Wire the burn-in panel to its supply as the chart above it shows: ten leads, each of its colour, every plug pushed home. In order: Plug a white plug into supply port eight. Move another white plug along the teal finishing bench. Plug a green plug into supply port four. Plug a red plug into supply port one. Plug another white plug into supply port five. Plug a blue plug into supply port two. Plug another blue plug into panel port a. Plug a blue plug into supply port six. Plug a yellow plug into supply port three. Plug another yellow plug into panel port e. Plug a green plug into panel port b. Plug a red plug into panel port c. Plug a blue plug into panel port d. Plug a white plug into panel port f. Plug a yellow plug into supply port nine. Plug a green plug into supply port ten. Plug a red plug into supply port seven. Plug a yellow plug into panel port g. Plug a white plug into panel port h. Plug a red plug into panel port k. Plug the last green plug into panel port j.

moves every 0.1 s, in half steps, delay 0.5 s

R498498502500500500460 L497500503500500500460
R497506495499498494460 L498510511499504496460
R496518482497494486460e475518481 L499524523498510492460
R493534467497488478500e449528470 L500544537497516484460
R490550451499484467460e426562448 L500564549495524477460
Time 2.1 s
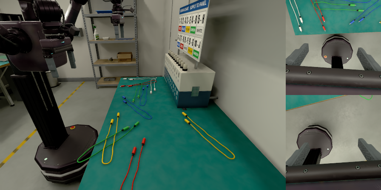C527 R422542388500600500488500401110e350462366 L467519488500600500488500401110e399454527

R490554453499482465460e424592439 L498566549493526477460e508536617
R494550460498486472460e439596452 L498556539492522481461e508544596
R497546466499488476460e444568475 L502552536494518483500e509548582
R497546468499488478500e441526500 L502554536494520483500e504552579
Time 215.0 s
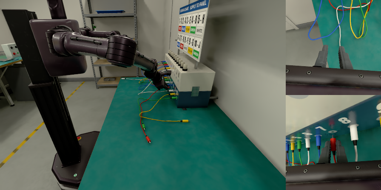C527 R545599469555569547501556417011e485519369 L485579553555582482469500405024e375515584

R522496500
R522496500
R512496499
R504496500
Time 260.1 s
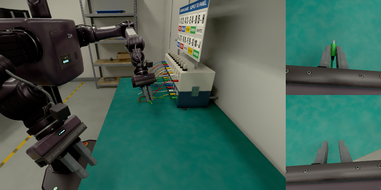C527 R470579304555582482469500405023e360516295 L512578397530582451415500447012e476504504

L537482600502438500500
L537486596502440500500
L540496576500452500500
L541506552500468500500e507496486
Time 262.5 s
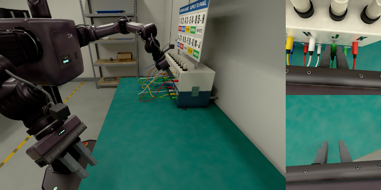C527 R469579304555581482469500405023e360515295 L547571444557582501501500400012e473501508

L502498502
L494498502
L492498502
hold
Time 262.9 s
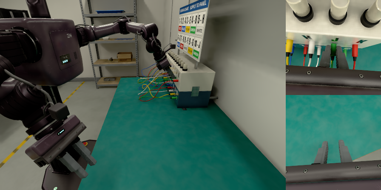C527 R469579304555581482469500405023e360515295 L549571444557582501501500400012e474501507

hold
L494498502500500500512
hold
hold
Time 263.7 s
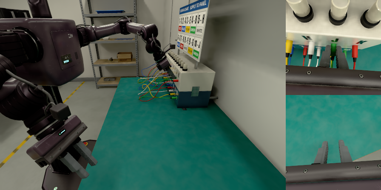C527 R470579304555582482469500405023e360516295 L549571444558581500501500400012e474501508

hold
hold
L480490501e496486502
L460480502e491484510
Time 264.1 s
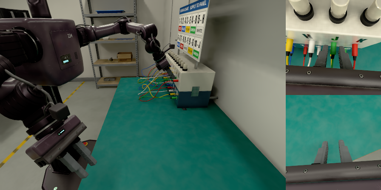C527 R469579304555581482469500405023e360515295 L548571444558581500501500400024e473501508

L444472507500502500500e485486521
L437470517
L436474531500504502500
L442480541500508502500
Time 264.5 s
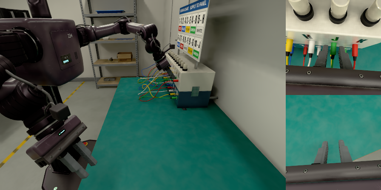C527 R470579304555582482469500405023e360515295 L548571444558581501501500400024e473501508

L451488549500508500500
L459494556500508500500
L463496556500510500500
L463494554500510500500
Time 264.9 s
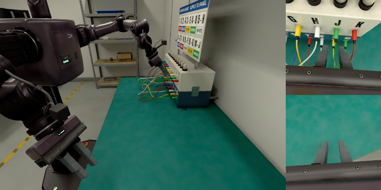C527 R469579304555582482469500405023e360516295 L536565446558581500500500400024e470498513

L463494554500508500500
L463496554500508502500
L463496554500510502500
L463494554500510500500
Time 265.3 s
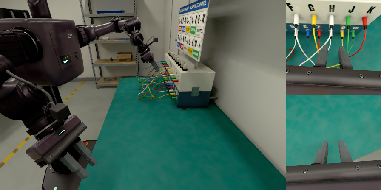C527 R470579304555582482469500405023e360516295 L525563457558581496493500400024e460499526

L463494554500508500500
L463496554500508500500
L463496554500510500500
L463496554500510500500
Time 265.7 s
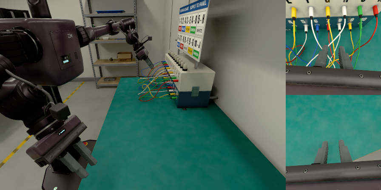C527 R470579304555582482469500405023e360516295 L517562470557582491485500401024e442506541

L463494554500508500500
L463494554500508502500
L463496552502510502500e430538502
L463496552500510500500e430534496
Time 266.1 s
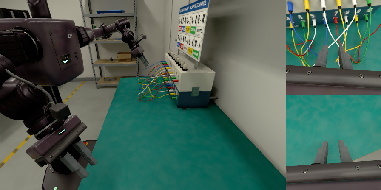C527 R470579304555582482469500405023e360516295 L509561482557581487478500402024e424513548

L463496552500508500500e428520494
L463496552500508500500e432504490
L467494546500508500500e445496489
L474496537500506500500e456490492
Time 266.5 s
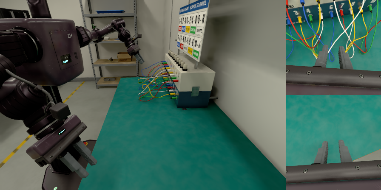C527 R470579304555582482469500405023e360516295 L502560493555582484472500404024e410518550

L485498521
hold
hold
hold
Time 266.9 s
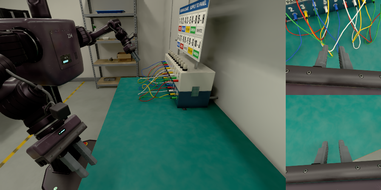C527 R469579304555581482469500405023e360515295 L493559505554582479465500406024e391523547

hold
hold
hold
L498500500
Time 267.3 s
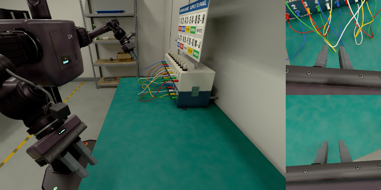C527 R470579304555581482469500405023e360516295 L491559508554582479464500407024e388522547

hold
hold
hold
hold
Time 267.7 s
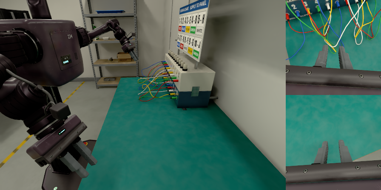C527 R470579304555582482469500405023e360516295 L491559508554582479464500407024e388522547

hold
hold
hold
hold
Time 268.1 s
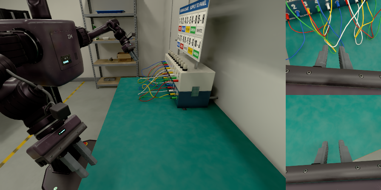C527 R470579304555582482469500405023e360516295 L491559508554582479464500407024e388522547

done
